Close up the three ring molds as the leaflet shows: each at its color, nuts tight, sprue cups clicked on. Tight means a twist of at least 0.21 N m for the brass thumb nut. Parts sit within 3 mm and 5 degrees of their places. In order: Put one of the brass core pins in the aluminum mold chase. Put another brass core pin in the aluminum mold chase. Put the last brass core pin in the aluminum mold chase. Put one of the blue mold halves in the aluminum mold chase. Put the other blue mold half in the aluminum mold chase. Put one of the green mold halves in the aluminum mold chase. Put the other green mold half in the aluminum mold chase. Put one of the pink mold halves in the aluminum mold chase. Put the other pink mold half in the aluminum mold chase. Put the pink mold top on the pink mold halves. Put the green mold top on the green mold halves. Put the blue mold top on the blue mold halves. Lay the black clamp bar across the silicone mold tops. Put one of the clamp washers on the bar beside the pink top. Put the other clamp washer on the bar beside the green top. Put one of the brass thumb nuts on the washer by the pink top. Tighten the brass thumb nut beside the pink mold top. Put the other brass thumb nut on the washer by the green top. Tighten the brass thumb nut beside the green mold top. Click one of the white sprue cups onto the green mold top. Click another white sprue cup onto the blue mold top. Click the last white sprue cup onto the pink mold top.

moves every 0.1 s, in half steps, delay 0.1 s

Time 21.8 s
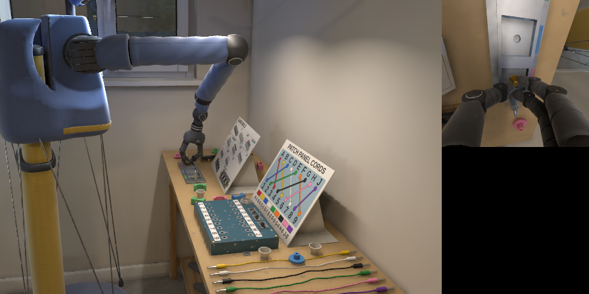C517 R459675772478596516404481478000t500487676i515512679m485504676e507527676

hold
hold
Rt500503499i500495498
Rt500501500i500499500
Rt500498500i500502500m500502500
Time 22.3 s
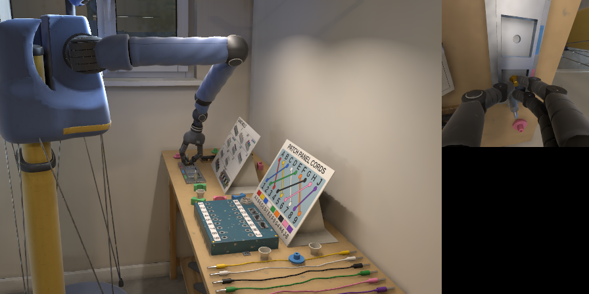C517 R459675772478596516404481478000t500487676i515513679m485504676e507528676

Rt500497500i500503500m500503500
Rt500496499i500503499m500505500
Rt500497500
Ri500502500m500505501
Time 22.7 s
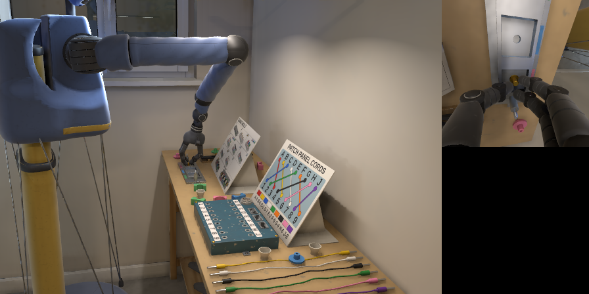C517 R459675772478596516404481478004t500485676i515515679m485506676e507528676

Rm500504501
hold
R496498500
R494490500
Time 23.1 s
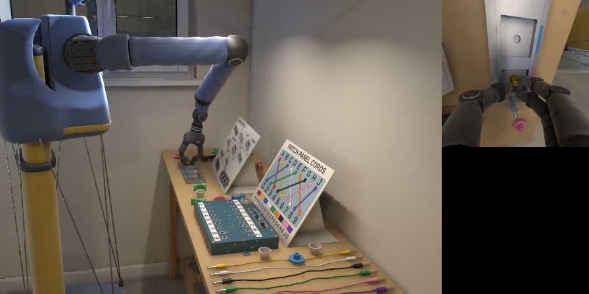C517 R459675772478596516404481478009t500483676i515517679m485512676e507528676

R496480500
R500468502t500498501i500502500m500504501e498476498
R506460506t500498500m500505501
R514458514t500498500m500505501
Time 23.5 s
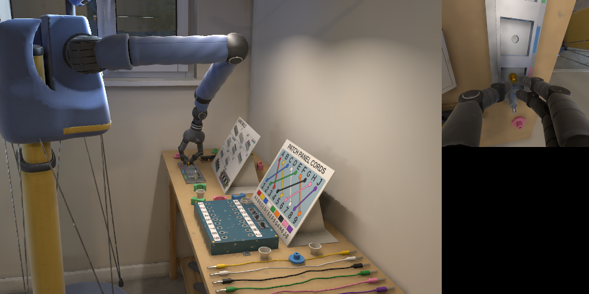C517 R459673772478596516404481478010t500482676i515517679m485512676e507525675

R521466519
R529474533500496500500i500500499
R539478549500494498500
R546482565500494498500m500501500e491488548
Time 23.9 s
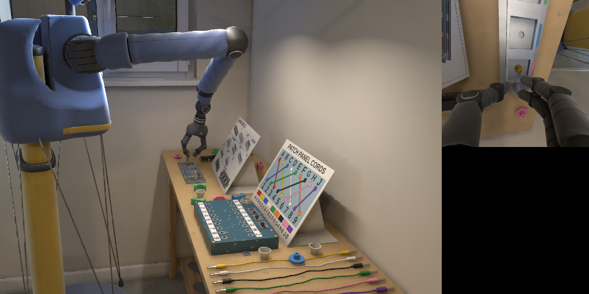C517 R464665776477596516404481477015t500480676i515519679m485517677e507520676

R550484577502494498500e490488554
R554486585502494496500
R554488583502494496500
R556490582502494496500
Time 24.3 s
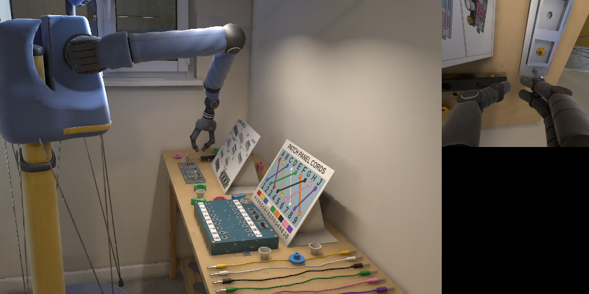C517 R476662792478596516405483473016t500480676i515519678m485518678e504517688

R556498578502494496500e484510564
R552506571504494496500e484516560
R546516557e485524552
R537522543502498498500e487524544
